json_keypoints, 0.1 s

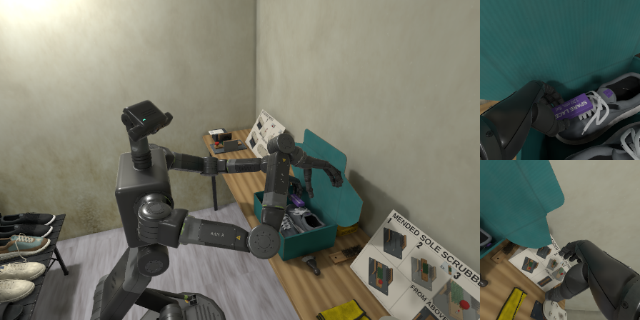R 581 -248 1212, 20 -41 -89, 98 7 18, 82, tips 15 -2 125, 21 95 125, 4 95 125, -12 96 121, -28 95 107. L 674 91 920, 7 -39 -92, -100 -2 -7, 30, tips 15 -23 124, 21 -68 126, 4 -68 125, -12 -68 122, -28 -64 109. Base. Camera 76 -922 1762, 26 84 -48, 95 -30 -2
{"right": {"points": [557.4, -198.4, 1318.3, 530.9, -251.6, 1202.2, 630.8, -244.2, 1220.8], "thumb": [14.9, -1.8, 124.9], "index": [21.2, 95.2, 125.1], "middle": [4.4, 95.0, 125.5], "ring": [-12.4, 95.5, 121.3], "little": [-27.8, 95.5, 106.8]}, "left": {"points": [666.3, 138.4, 1029.9, 649.4, 90.9, 918.1, 699.4, 91.7, 921.5], "thumb": [14.9, -22.7, 124.4], "index": [20.9, -67.7, 125.6], "middle": [4.4, -67.9, 125.2], "ring": [-11.9, -68.1, 121.8], "little": [-27.9, -63.8, 109.0]}, "base": [0.0, 0.0, 0.000]}

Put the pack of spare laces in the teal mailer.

{"right": {"points": [556.9, -197.2, 1318.7, 530.3, -250.6, 1202.7, 630.6, -243.1, 1221.3], "thumb": [15.0, -2.1, 124.8], "middle": [4.4, 94.6, 125.5], "ring": [-12.4, 95.3, 121.6], "little": [-28.2, 97.1, 106.8]}, "left": {"points": [666.2, 139.1, 1014.6, 656.5, 91.7, 903.4, 692.0, 92.3, 905.7], "thumb": [14.9, -28.7, 123.4], "index": [20.9, -64.8, 124.6], "middle": [4.4, -65.9, 124.2], "ring": [-12.4, -66.4, 121.3], "little": [-27.8, -64.6, 109.0]}}
